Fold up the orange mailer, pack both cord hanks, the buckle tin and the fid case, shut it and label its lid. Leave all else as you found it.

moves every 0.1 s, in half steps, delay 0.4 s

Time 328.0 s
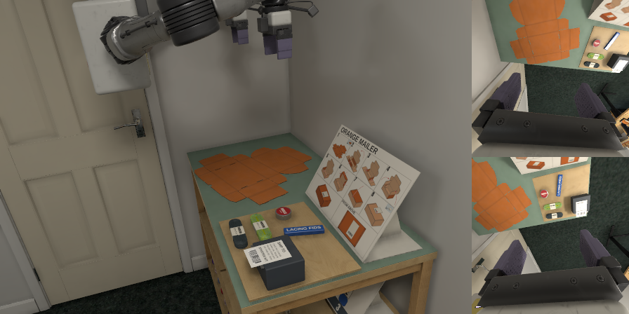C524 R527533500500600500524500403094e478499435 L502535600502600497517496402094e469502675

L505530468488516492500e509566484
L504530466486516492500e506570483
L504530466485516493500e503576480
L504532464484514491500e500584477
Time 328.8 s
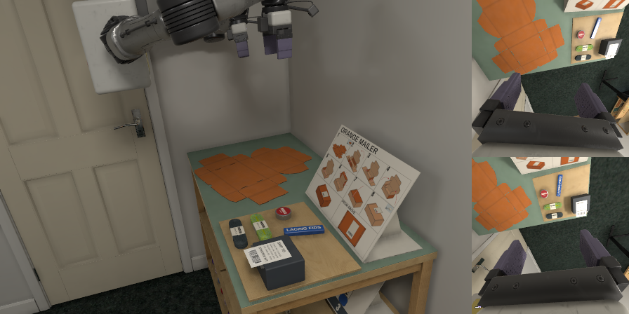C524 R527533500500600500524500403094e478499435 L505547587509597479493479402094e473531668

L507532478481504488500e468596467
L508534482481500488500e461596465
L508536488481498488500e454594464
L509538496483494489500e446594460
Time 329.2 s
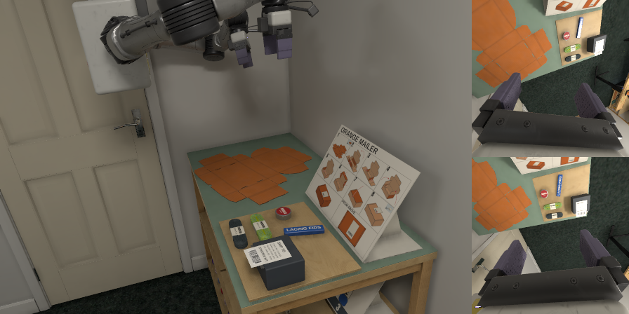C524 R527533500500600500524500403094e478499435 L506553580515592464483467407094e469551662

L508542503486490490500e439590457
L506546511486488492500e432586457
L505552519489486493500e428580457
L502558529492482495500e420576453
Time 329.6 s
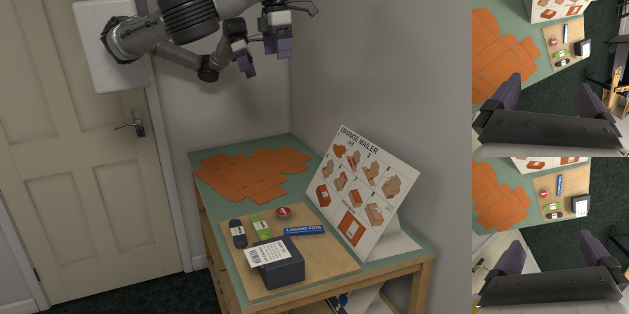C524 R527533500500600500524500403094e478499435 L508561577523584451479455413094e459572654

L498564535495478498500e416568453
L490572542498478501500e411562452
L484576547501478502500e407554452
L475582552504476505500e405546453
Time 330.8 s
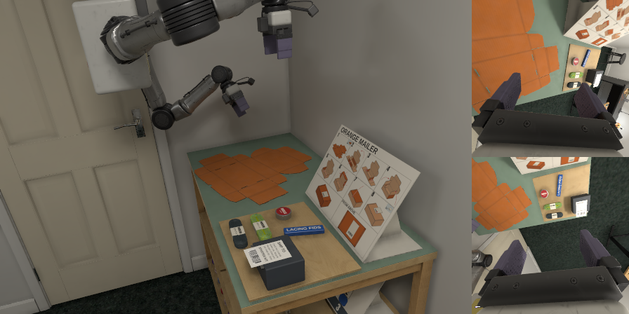C524 R527533500500600500524500403094e478499435 L496608603540584464519454413094e402607623

L411564547515488522500e430490467
L409556543515488522500e437488468
L414548537514490520500e442486471
L417540534512494519500e448486475
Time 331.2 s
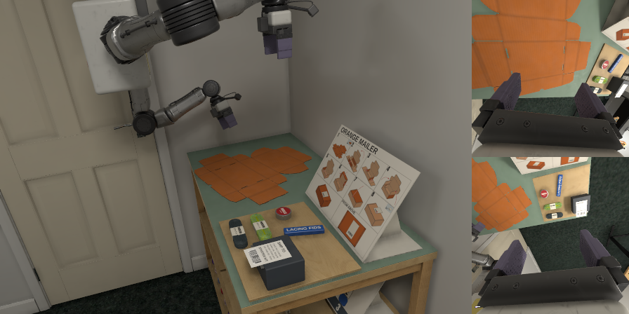C524 R527533500500600500524500403094e478499435 L477626616531593478536468413094e384607614

L424532531512494519500e455484478
L431528526511494517500e461486481
L438522522508496514500e466486483
L447516518507498512500e474488487
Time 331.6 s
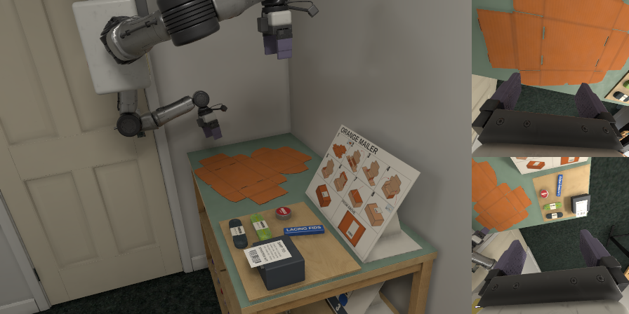C524 R527533500500600500524500403094e478499435 L457638625517598490547483413094e370604607

L460512513506498511500e479490489
L471508509505498507500e486494492
L482504505
L494502502501500502500
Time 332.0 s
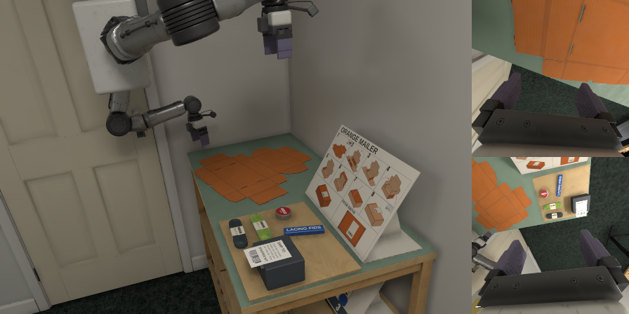C524 R527533500500600500524500403094e478499435 L442644630505600497552495414094e362600604

L500500500
hold
hold
hold
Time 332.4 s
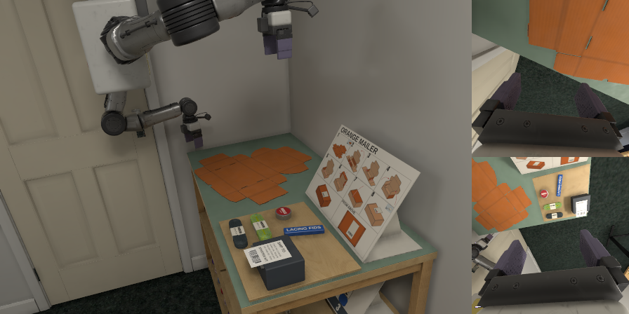C524 R527533500500600500524500403094e478499435 L436645632501600500552500415094e360600603

hold
R501502502500498500500
R504506505497496499500
R508510510497496497500
R511514513495494498500e518508513
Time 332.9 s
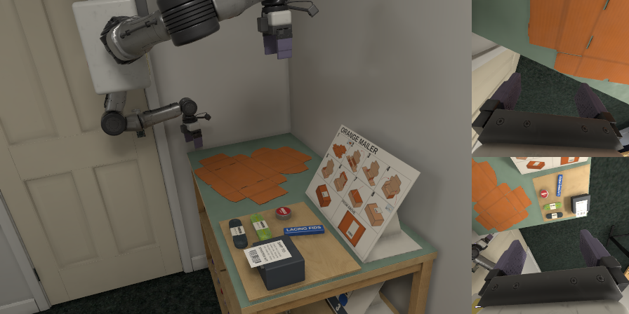C524 R527533500500600500524500403094e478499435 L437645632500600500552500415094e360600603

R512518515495492498500e520514514
R513520518494490496500e521512516
R515524522494488496500e524516519
R517528528494486496500e527520522
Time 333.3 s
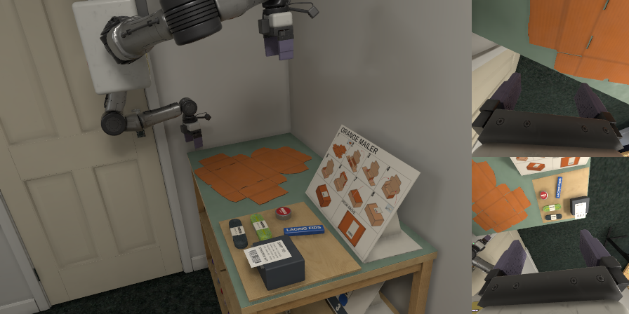C524 R528535502501600497527497404094e480500437 L437645632500600500552500415094e360600603

R518534530494484496500e528522524
R517538534493484494500e532532528
R517542540493482494500e533538530
R515546546496480495500e531540531
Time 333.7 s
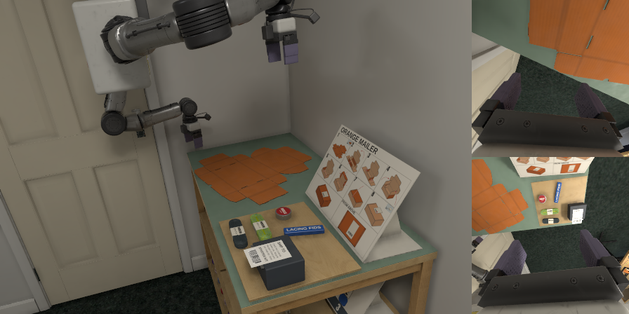C524 R532541507505600493536492407094e486503441 L437645632500600500552500415094e360599603

R513550546496480495500e530550534 Le500502500
R511552551498480494500e529554538 L500500500
R508558555500480494500e526562539
R504562556500482496500e522570541
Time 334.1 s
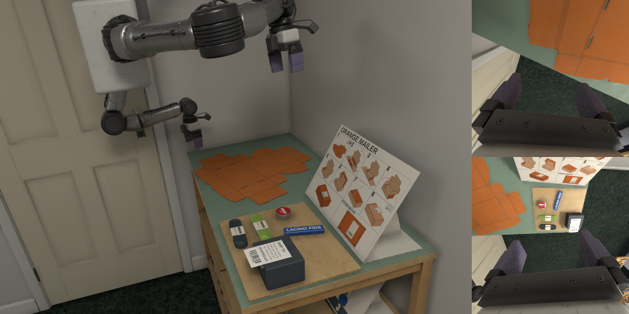C524 R535550515510599490548486413094e493511448 L437645632500600500552500415094e360600603

R499566558502482495500e516576541
R495568560505482496500e509582541
R490568557505484496500e500588540
R487570556507486497500e491592540
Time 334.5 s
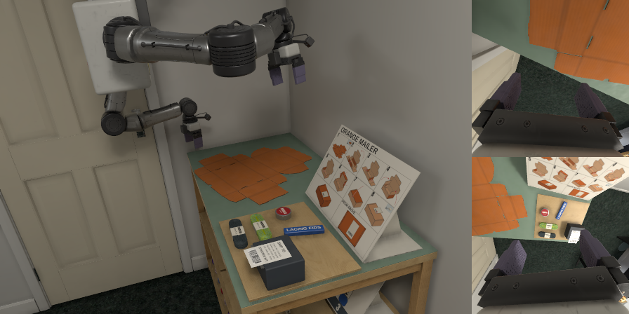C524 R537563527515598491560484422094e498525457 L437645632500600500552500415094e360600603

R482572554507488497500e483594539
R479572551508490499500e476596539
R475572546508494499500e467596538
R471570541508496499500e456594536
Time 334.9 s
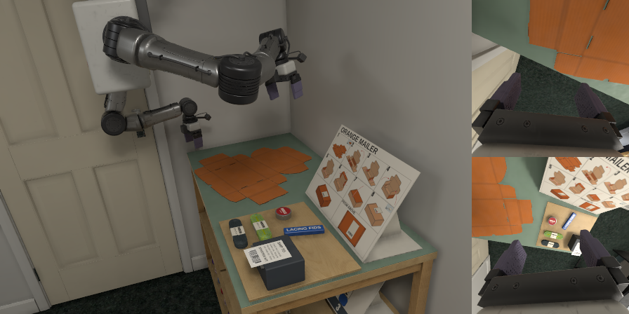C524 R535578540518598497569485429094e499544466 L437645632500600500552500415094e360599603

R469570535509498501500e449592534
R466570528509502501500e442588533
R463570520508504503500e433584532
R461568515506506504500e428576530
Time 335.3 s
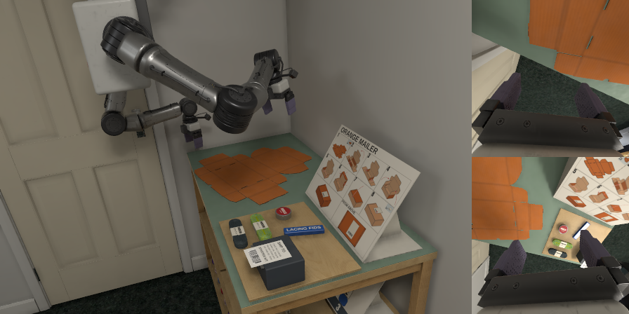C524 R530594550519598504573489432094e491565474 L437645632500600500552500415094e360599603

R460568509504508505500e425568528
R458566503502508506500e422562525
R456564495500510506500e421556523
R454560492500510506500e420550522
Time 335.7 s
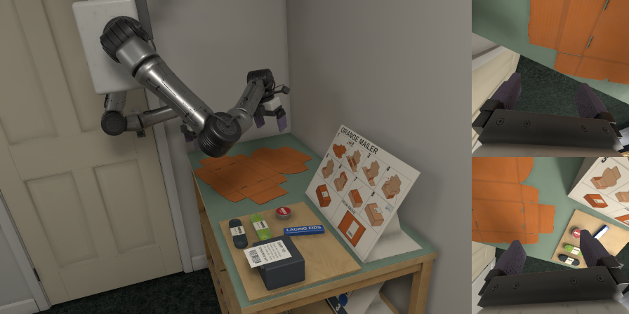C524 R522609555516598509571495430094e477584481 L437645632500600500552500415094e360600603

R455558487498510507500e420542520
R455556483496512506500e424534518
R454552481496512506500e427528517
R456546480497510508500e431524515
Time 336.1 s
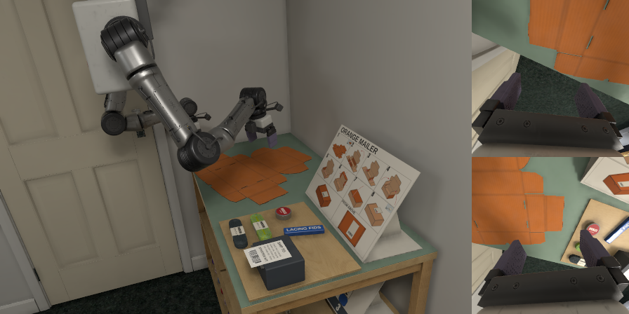C524 R512624555512599509566499425094e459596486 L437645632500600500552500415094e360600603

R458542480495510508500e437518515
R460538479494508507500e445514512
R463532482496506506500e452510510
R468526484496506506500e459508509
